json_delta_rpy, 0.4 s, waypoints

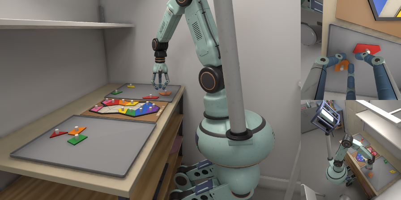R 281 -246 75, 2 0 -100, 96 -26 2, 27, tips 0 -22 146, 19 11 146, -18 11 147. Base. Camera -13 917 404, 28 -90 -33, -96 -28 -4

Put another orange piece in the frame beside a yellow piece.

{"arm": {"position": {"x": -16.0, "y": -80.5, "z": -14.7}, "rotation": {"roll": -0.3, "pitch": 0.6, "yaw": -21.5}, "index": {"index_x": 0.0, "index_y": 0.1, "index_z": 0.0}, "middle": {"middle_x": -0.1, "middle_y": 0.3, "middle_z": 0.0}}, "base": {"forward": 0.1, "left": -0.1, "turn_left": 0.0}}
